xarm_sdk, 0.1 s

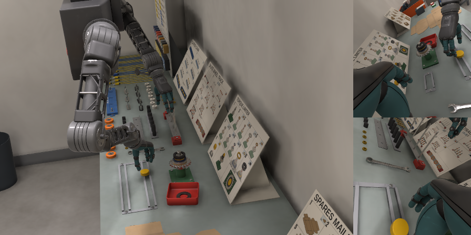R 130 -79 60, 1 -1 -100, 64 76 0, 60, tips 15 9 124, 24 85 126, 6 85 125, -10 40 66. L 262 177 198, 1 0 -100, -34 94 -1, 96, tips 15 12 123, 23 -106 124, 6 -107 126, -10 -40 66. Camera 85 -1766 1024, 11 90 -41, 98 -16 -9
right.set_servo_cartesian([130.4, -78.6, 60.4, -179.9, 0.6, 139.9])
right.set_gripper_position(535)
right.move_thumb(14.9, 9.3, 124.0)
right.move_index(24.0, 85.0, 125.7)
right.move_middle(6.1, 84.6, 125.1)
right.move_ring(-9.8, 40.5, 65.6)
left.set_servo_cartesian([261.9, 176.9, 198.4, -179.6, 0.6, -160.0])
left.set_gripper_position(850)
left.move_thumb(15.1, 12.1, 123.0)
left.move_index(23.5, -106.0, 124.2)
left.move_middle(6.5, -106.8, 125.7)
left.move_ring(-9.9, -40.5, 65.7)

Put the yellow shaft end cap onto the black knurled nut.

right.set_servo_cartesian([129.7, -77.9, 42.4, -180.0, 0.5, 139.9])
right.move_thumb(15.0, 9.0, 124.0)
right.move_index(24.5, 84.9, 125.7)
right.move_middle(6.3, 85.1, 125.0)
right.move_ring(-9.9, 41.1, 64.9)
left.set_servo_cartesian([262.0, 177.0, 198.5, -179.5, 0.6, -160.0])
left.move_thumb(15.1, 12.2, 123.2)
left.move_index(23.4, -106.1, 124.5)
left.move_middle(6.4, -107.5, 125.7)
left.move_ring(-9.9, -40.5, 65.8)
